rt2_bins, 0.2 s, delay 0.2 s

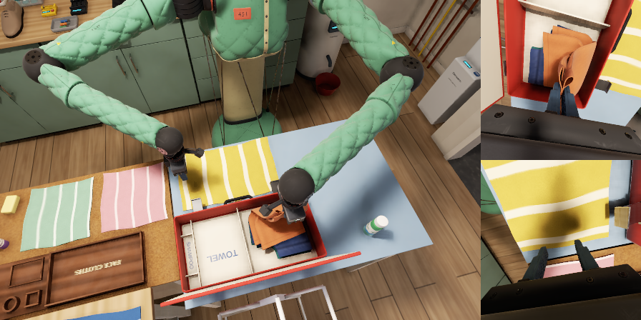R 606 -391 911, 0 0 -100, 100 0 0, 51. L 880 -81 997, 0 0 -100, -100 0 0, 5. Base. Camera 1119 -261 1836, -48 9 -87, 23 97 -3

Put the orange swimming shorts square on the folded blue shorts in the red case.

0 128 128 128 128 128 128 136 137 128 119 128 128 128 255 128 128 128
